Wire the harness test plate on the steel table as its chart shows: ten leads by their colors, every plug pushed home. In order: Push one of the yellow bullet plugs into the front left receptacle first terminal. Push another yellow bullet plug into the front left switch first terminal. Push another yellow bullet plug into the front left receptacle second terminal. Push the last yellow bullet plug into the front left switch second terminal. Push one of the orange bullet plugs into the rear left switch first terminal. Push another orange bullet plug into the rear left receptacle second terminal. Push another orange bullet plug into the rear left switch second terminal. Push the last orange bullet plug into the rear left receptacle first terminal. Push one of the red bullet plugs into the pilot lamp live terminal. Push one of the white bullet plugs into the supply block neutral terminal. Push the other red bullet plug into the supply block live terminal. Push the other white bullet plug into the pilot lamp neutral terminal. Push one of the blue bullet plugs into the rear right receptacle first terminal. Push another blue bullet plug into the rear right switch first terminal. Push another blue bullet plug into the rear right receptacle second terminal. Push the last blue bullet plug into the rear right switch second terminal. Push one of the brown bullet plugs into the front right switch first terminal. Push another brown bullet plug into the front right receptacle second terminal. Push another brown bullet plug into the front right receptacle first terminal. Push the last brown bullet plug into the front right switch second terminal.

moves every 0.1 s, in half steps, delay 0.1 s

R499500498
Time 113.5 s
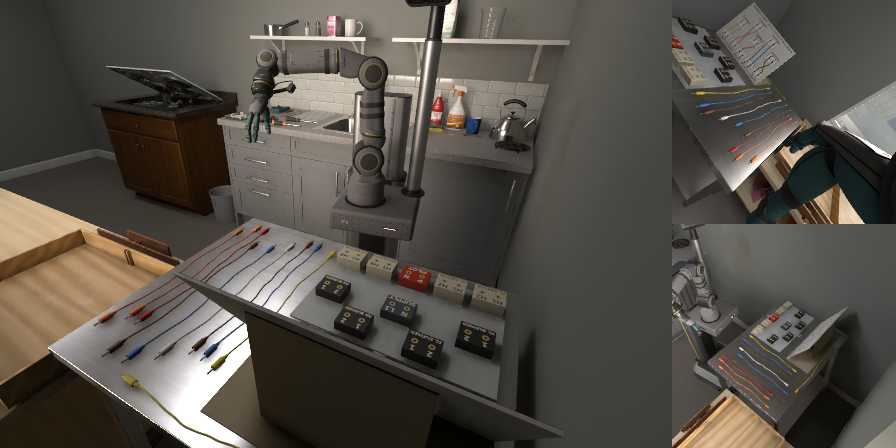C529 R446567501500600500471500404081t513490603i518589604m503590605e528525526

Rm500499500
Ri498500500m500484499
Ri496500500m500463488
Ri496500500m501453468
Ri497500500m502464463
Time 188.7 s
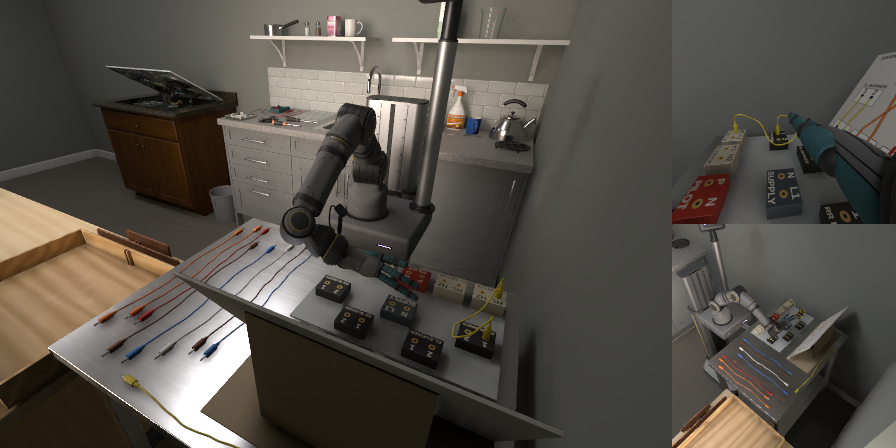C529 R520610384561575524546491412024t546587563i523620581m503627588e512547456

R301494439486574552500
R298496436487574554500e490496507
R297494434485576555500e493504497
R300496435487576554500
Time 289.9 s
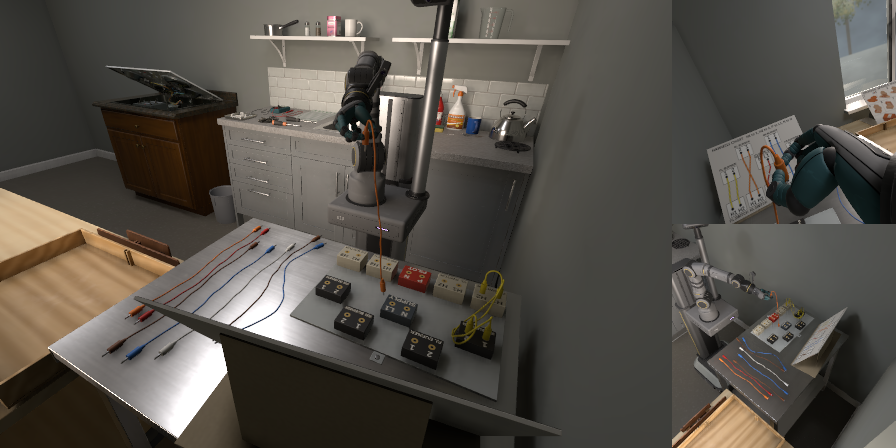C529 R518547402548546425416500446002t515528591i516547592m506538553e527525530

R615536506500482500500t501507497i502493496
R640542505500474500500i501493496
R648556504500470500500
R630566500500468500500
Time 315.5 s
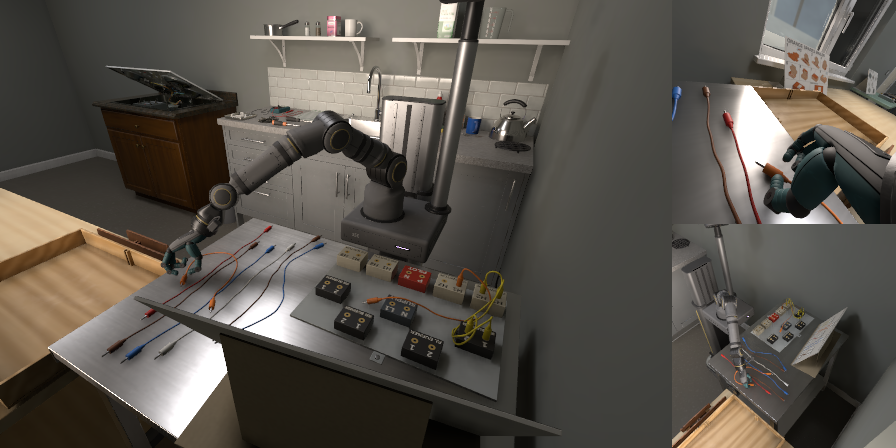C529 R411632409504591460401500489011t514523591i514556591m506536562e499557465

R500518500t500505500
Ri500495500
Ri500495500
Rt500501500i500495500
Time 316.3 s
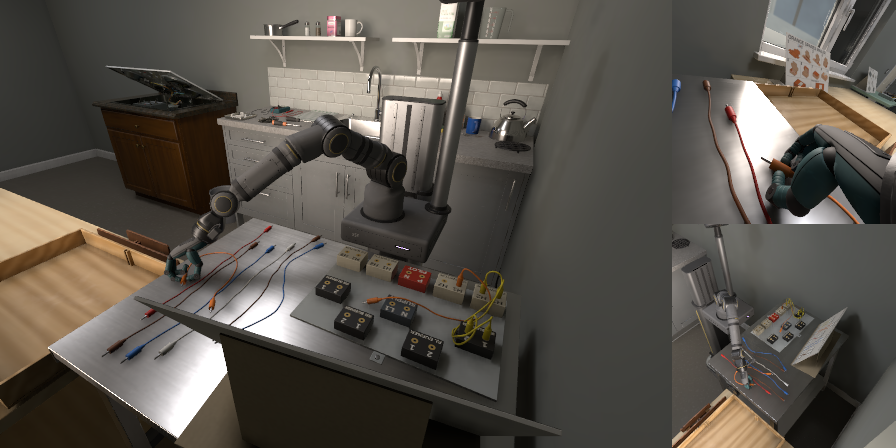C529 R411634409504591460401500489002t515527590i515548591m506536562e498558464

Rt501511495i502491495m500500497
Rt500508497i501493497m500500497
Rt500505498i501495498
Rm500500497
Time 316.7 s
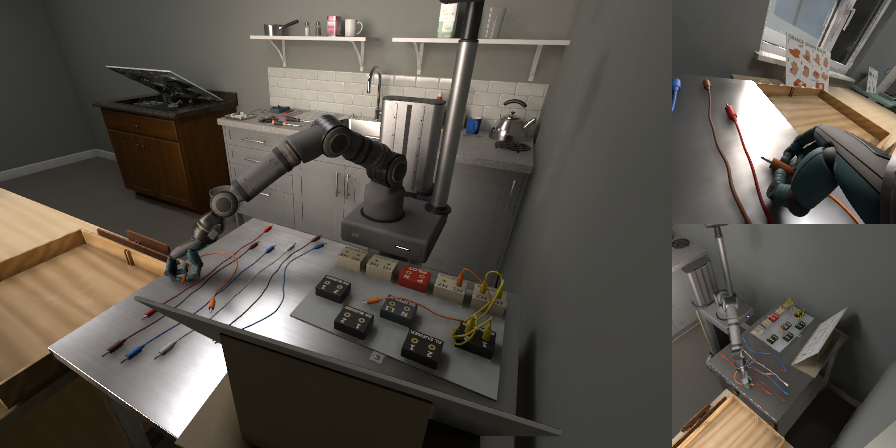C529 R411634409505592460401500489001t515528589i516547591m506536558e498558464

Rt501507497i501493497
R500492500t501510496i501491496m500500497
R500478500t501511495i502490495
R500446500t501510496i502491495m500501498
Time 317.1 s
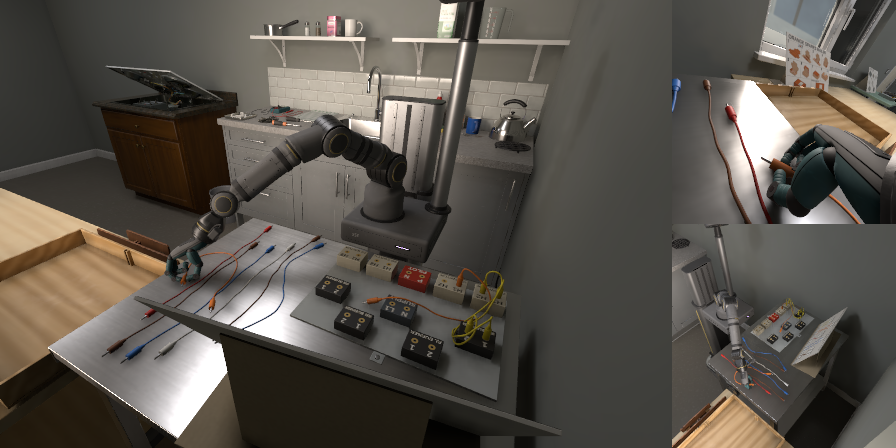C529 R411634409505592460401500489001t515529590i515547591m506536555e498557464

R500404500t501505498i501495497
R502374499
R502356499m500501499
R507370500500496500500i501494497
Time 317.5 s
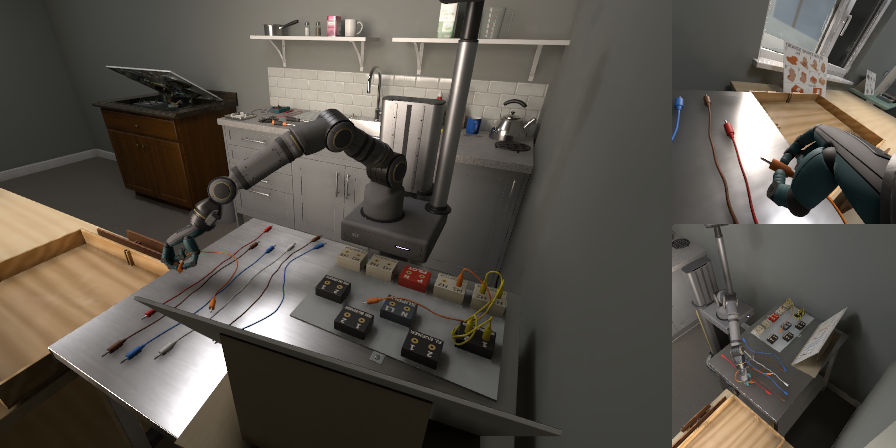C529 R411619409504591460401500489002t515528590i515548591m506537553e503552465

R515400504500488500500
R529438509500474500500
R547470513500458500500
R566488516502440499500
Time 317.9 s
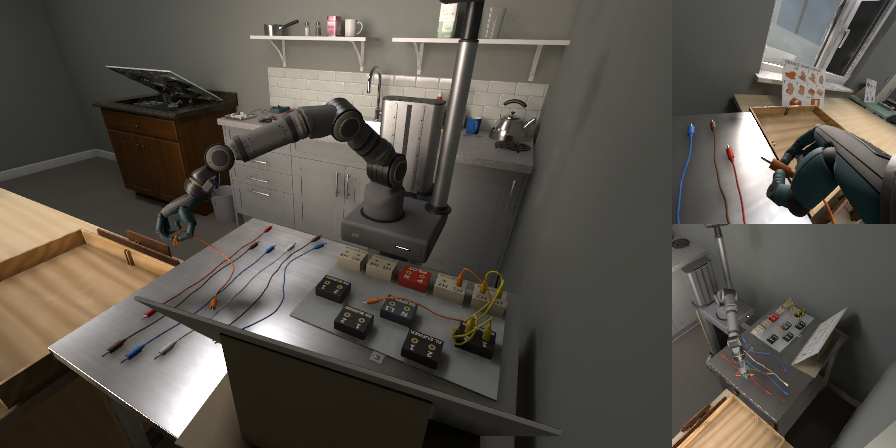C529 R415603410509592461402500478002t515528590i515547591m506538552e506546470

R587496521502424499500t500507497
R606498524500406500500t501508496i502492496e502468560
R625498526500392500500t501510495i502491495e500476554
R638498527499382498500t502511495i502489494e499484543
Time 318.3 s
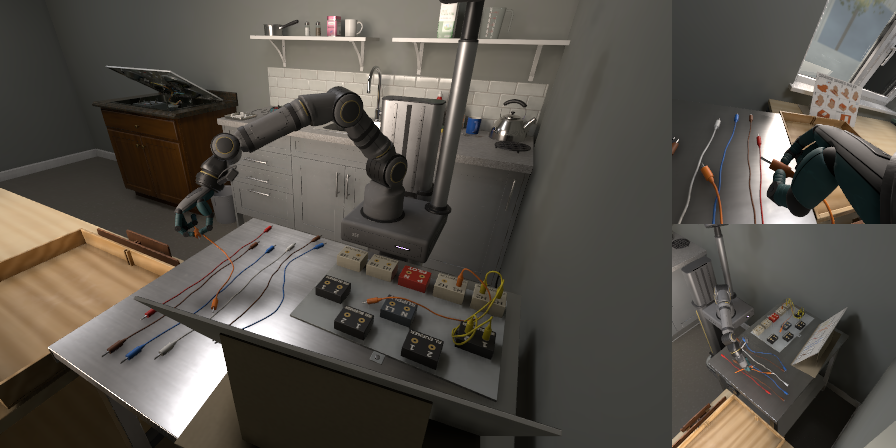C529 R431603414525592470422500437002t515528590i517547591m506538552e506540479

R643498528499376498500t502513494i501488493
R647500530499372498500t502514493i502487492
R648500531500372497500i503488492
R650502530500372497500
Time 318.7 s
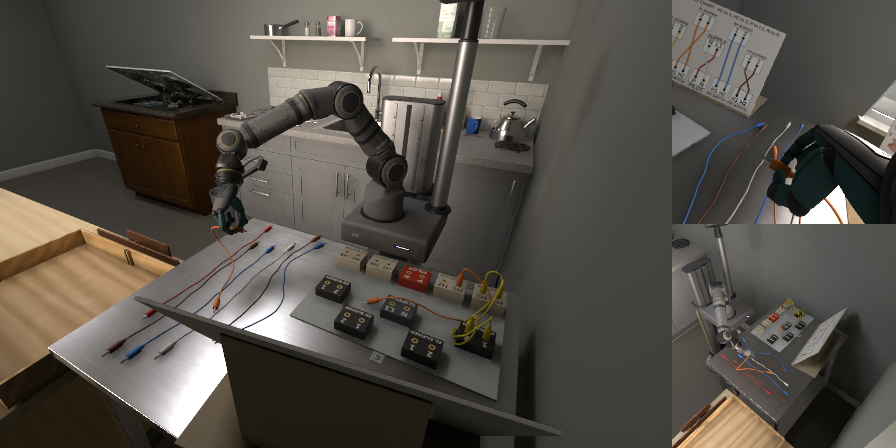C529 R452603419537592489471500404001t515529590i516547591m506538552e506539484

R647506530502376496500
R639522528502384496500
R625544526502396496500
R605576523502410496500
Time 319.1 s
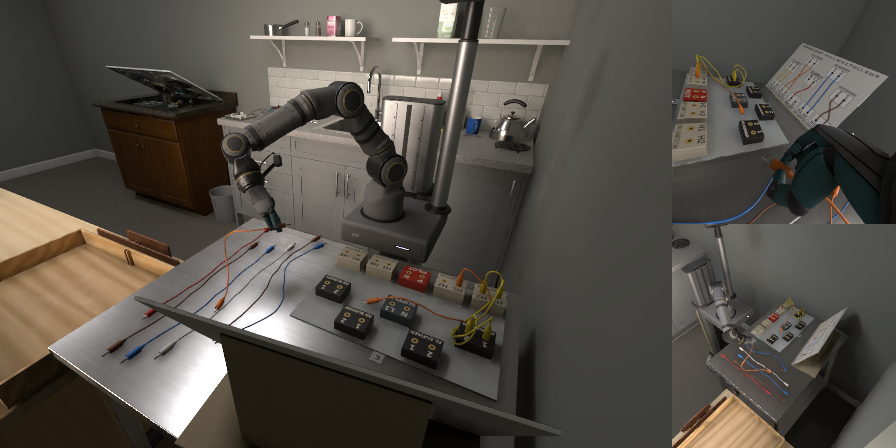C529 R477606425535592517542501409001t515529590i516547591m506538552e507538482

R586606517500428497500
R563624512502446499500
R543624508502464499500
R524604505502478499500
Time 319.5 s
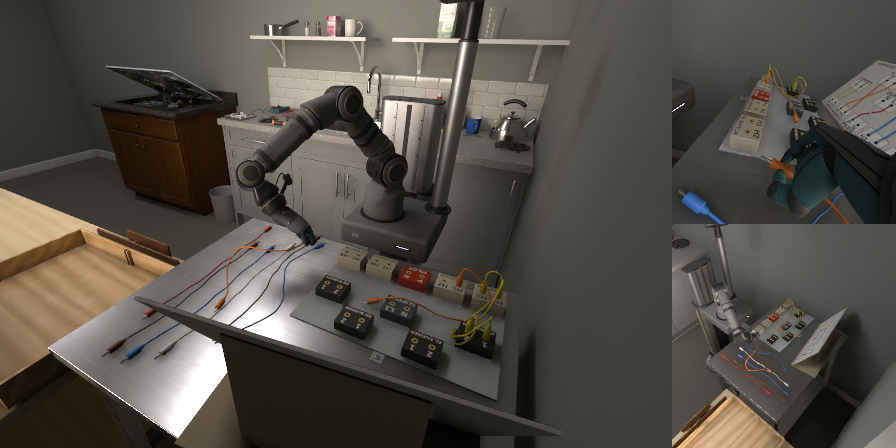C529 R488623428528591529571501429001t515529590i516547591m506538552e504543477

R512578503500490500500
R504548502t501507497i501493497
Rt501500500i500499500
R500508500t500499500i500501500
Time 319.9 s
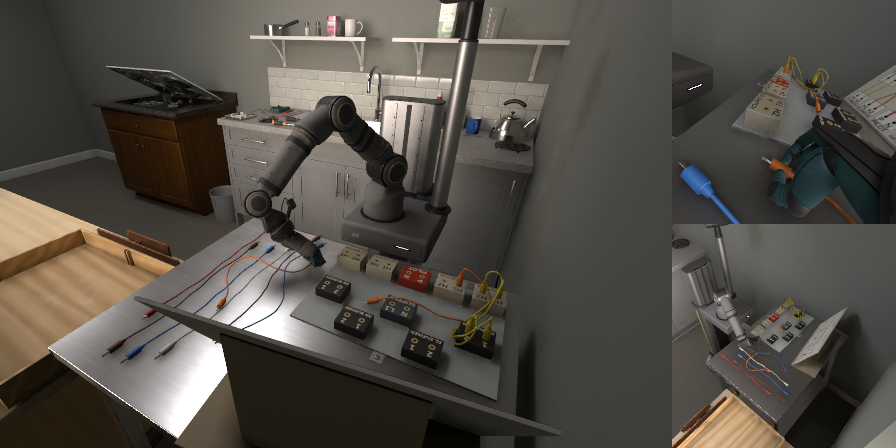C529 R490634428527591530574501433002t515528590i515547592m506538552e501547475

Rt500499500i500502500
Rt500498499i500502499
Rt500497500i500503500
Rt499493501i499508500m500499504
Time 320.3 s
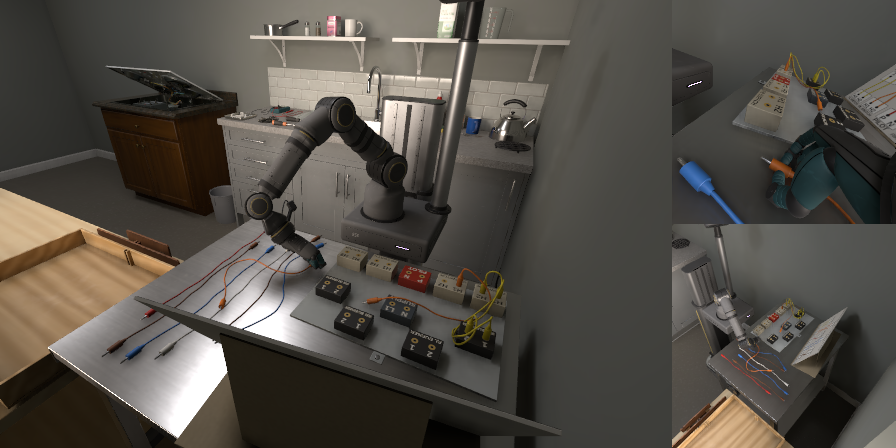C529 R490634428527591530574501433006t515526590i515550591m506538552e501547475

Rt499493502i499509501m500498506
Rt499494501i499508501m500499507
Ri499505500m500500505
Rt499500500i499502500m499500505
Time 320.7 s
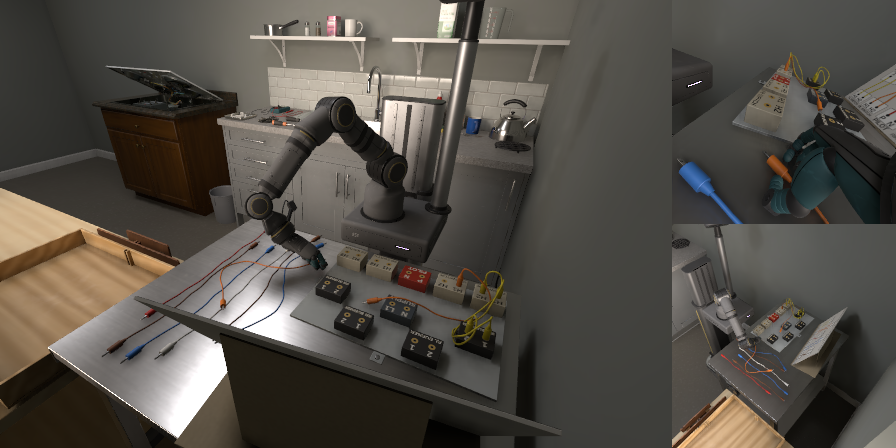C529 R490634428527592530574501433014t515520590i515558591m506536559e501547475

Rt499504499i500496499m500500502
Rt500511497i502489497m500500499
Rt501515495i503485494m500500497
Ri502488495
